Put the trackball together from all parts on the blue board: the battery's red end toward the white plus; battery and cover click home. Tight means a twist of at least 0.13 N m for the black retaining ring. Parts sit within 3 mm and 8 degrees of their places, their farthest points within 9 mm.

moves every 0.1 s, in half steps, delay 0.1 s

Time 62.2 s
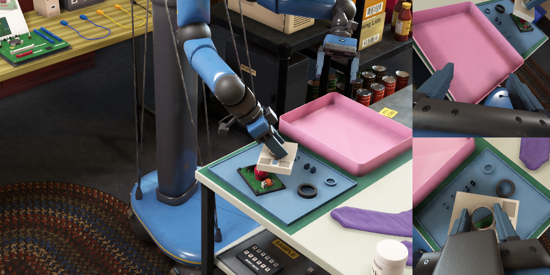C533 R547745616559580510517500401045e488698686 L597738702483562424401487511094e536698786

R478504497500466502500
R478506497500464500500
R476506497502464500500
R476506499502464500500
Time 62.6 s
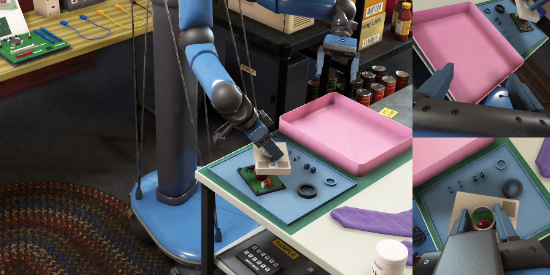C533 R542746616554580526543500410045e490697678 L597738702483562424401487511094e536698786

R478508499500466500500
R478510497500468500500
R480510497500472500500
R484510499500476500500
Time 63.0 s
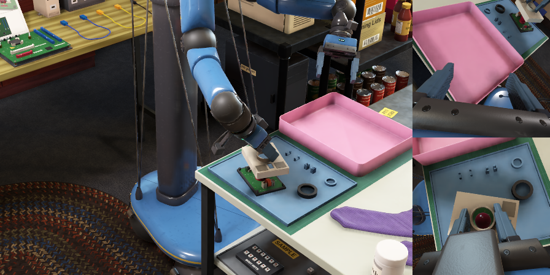C533 R539747616548580537561500421045e491696670 L597738702483562424401487511094e536698786

R488514500500484500500
R492516500500492500500
R496512498498496500500
hold
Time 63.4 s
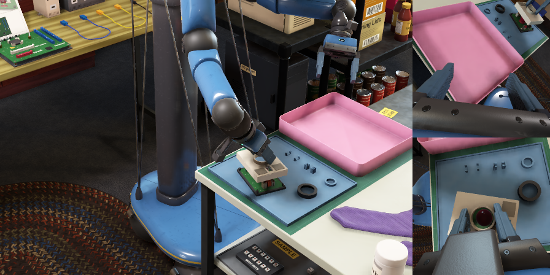C533 R537750616544580541568500426045e492695668 L597738702483562424401487511094e536698786

hold
hold
R498514500502502500500
R498526500502504500500
R498530500
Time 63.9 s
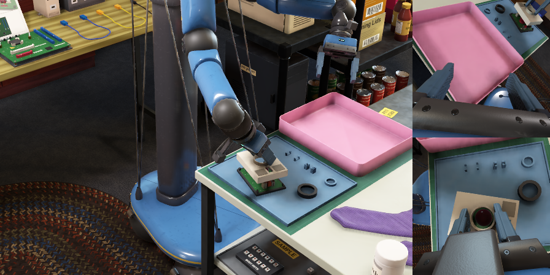C533 R537752616545580541567500426045e492695668 L597738702483562424401487511094e536698786

R498528500500502500500
R498524498
R498522498
R496522500
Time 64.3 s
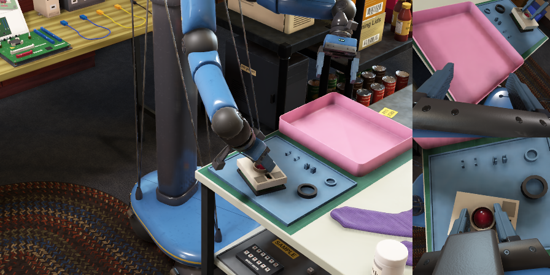C533 R537758616545580540566501425045e492695667 L597738702483562424401487511094e536698786

R496522498
R498520498
R496524500
R498528500
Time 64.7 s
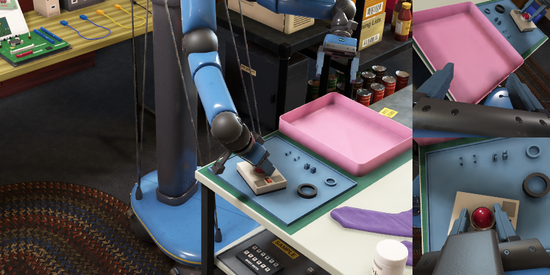C533 R537759616546579540566500425045e492695666 L597738703483562423401487511094e536698786

R498530500
hold
hold
R498518500
R498506500
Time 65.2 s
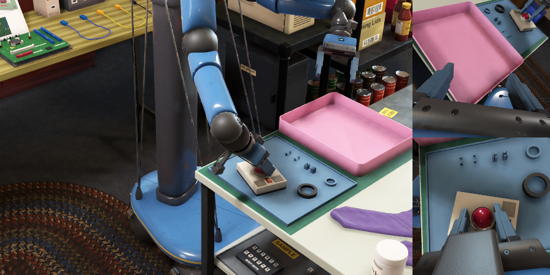C533 R537759616546579540566500425045e492695666 L597738703483562423401487511094e536698786

R498502500
R498498500
hold
hold
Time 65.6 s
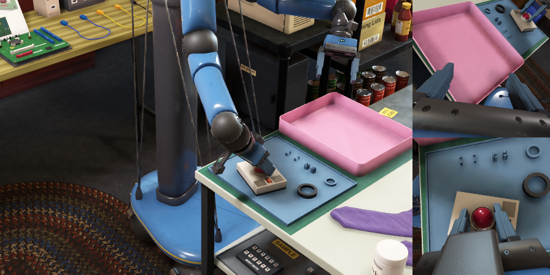C533 R537759616545580540566500425045e492695667 L597738702483562424401487511094e536698786

hold
R496500498
R496500498500500498510
R498502498
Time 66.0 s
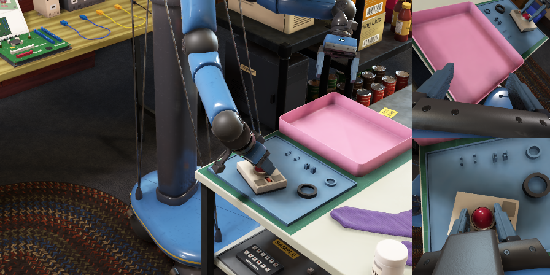C533 R537759616545580540566500425045e492695667 L597738702483562424401487511094e536698786

R498506498
hold
R496504500
hold
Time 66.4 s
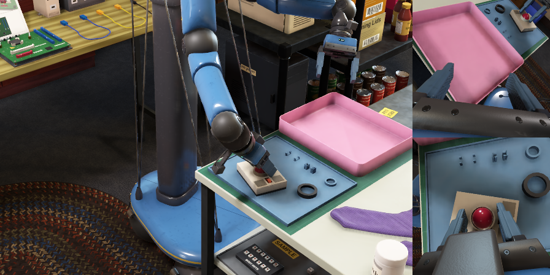C533 R537759616546580540566500425055e492695667 L597738702483562424401487511094e536698786

hold
hold
hold
R498480498
R502458496498498502500
